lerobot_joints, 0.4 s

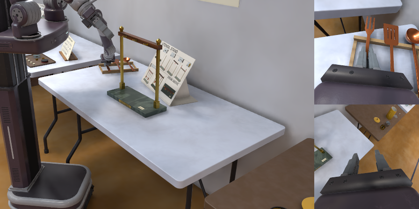R joints 16 -19 43 115 4 -9 145, 462 -308 1261, 73 -23 -64, 7 -91 40, 48. L joints 55 87 42 31 -103 40 -28, 219 664 799, -28 69 -67, 93 37 -1, 9. Torso joints 884. Base. Camera 776 -1724 1622, -7 90 -42, 100 9 3
{"right_j1.pos": 16.5, "right_j2.pos": -18.8, "right_j3.pos": 42.9, "right_j4.pos": 115.4, "right_j5.pos": 4.1, "right_j6.pos": -9.4, "right_j7.pos": 145.2, "right_grip.pos": 52, "left_j1.pos": 55.4, "left_j2.pos": 86.7, "left_j3.pos": 41.9, "left_j4.pos": 30.7, "left_j5.pos": -103.1, "left_j6.pos": 39.8, "left_j7.pos": -28.0, "left_grip.pos": 10, "t1.pos": 884.0, "forward.pos": 0.0, "left.pos": 0.0, "turn_left.pos": 0.0}

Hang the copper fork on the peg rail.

{"right_j1.pos": 16.4, "right_j2.pos": -18.8, "right_j3.pos": 42.8, "right_j4.pos": 115.4, "right_j5.pos": 4.5, "right_j6.pos": -9.4, "right_j7.pos": 144.8, "right_grip.pos": 52, "left_j1.pos": 55.5, "left_j2.pos": 72.6, "left_j3.pos": 49.8, "left_j4.pos": 38.1, "left_j5.pos": -104.4, "left_j6.pos": 40.2, "left_j7.pos": -26.3, "left_grip.pos": 0, "t1.pos": 884.0, "forward.pos": 0.1, "left.pos": 0.0, "turn_left.pos": 0.0}
